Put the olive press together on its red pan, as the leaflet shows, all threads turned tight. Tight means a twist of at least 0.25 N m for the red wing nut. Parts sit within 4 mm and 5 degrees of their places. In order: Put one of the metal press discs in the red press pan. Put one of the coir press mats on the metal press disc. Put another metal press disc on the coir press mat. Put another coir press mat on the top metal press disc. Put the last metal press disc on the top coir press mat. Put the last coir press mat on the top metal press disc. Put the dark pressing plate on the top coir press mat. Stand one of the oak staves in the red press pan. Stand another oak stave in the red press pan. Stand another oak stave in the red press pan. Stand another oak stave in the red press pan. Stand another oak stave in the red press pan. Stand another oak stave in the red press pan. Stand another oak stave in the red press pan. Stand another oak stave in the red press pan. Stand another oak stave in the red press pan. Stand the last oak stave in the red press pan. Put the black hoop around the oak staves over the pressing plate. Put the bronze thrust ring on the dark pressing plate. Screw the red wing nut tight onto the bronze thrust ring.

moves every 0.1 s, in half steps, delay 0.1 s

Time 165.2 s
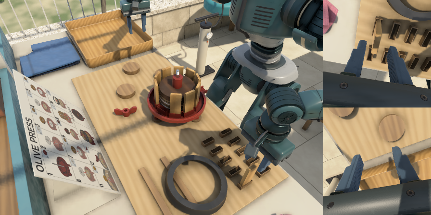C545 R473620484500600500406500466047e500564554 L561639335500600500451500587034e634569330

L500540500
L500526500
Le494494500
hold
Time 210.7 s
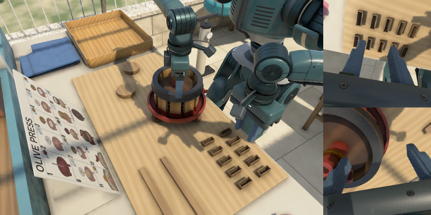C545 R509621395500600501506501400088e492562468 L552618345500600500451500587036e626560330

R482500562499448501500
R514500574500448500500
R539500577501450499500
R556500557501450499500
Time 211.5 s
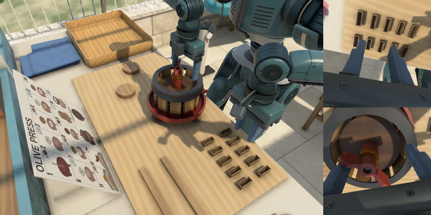C545 R518621413499600500563500422088e487562481 L552618345500600500451500587036e626560330

R474506505500500500466
R472508508500500500500
R473508507
R480506505
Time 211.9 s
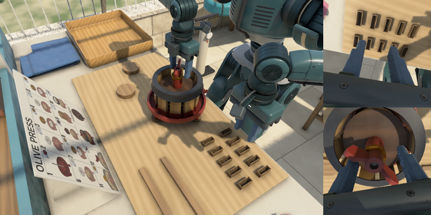C545 R513622414500600500563500422054e486563484 L552618345500600500451500587036e626560330

hold
hold
hold
R501498499500492500460
R503498494500484500460e503490494
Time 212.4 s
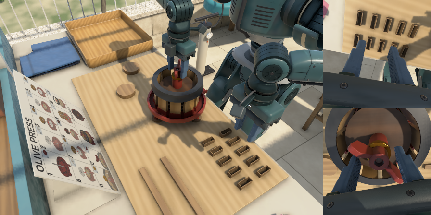C545 R512623415500600500563500422054e485564484 L552618345500600500451500587036e626560330

R501500496500486500460
R500500497500498500460
R500500500500516500500
R500500500500536500500
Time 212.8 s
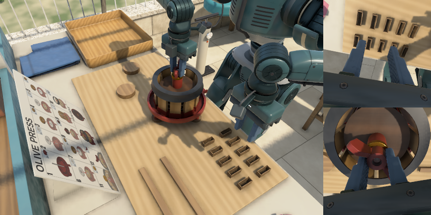C545 R512623414500600500567500426027e486562484 L552618345500600500451500587036e626560330

R500500500500560500500
R500500500500578500500
R500500500500586500500
R501500499500588500500
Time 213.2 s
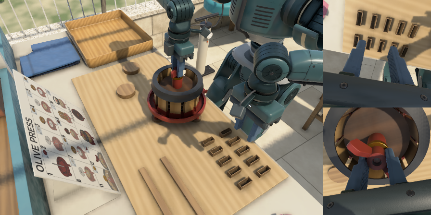C545 R512623414500600500528500404027e486562484 L552618345500600500451500587036e626560330

R501500499499588499500
R501500499497588500500
R501500499499584501500
R500500497500576500500
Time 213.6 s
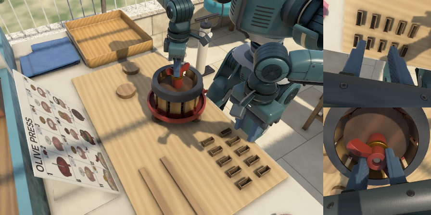C545 R512623414500600500466500406027e486561484 L552618345500600500451500587036e626560330

R500500497499568499500
R500500497499562499500
R500500497499554501500
R500500497499548501500e503488497
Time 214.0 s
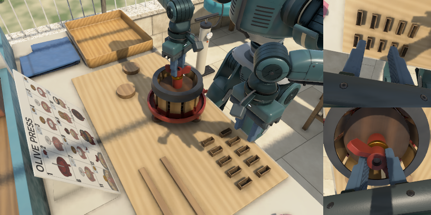C545 R512623415500600500427500431027e486560484 L552618346500600500451500587036e626560330

R500500497499542501500
R499500496499538501500
R499500496500534500500
R499500496499528499500
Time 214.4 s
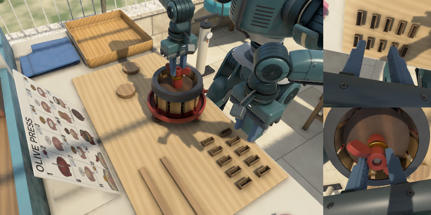C545 R512623414500600500412500453027e486559484 L552618345500600500451500587036e626560330

R499500499499518501500
hold
hold
hold
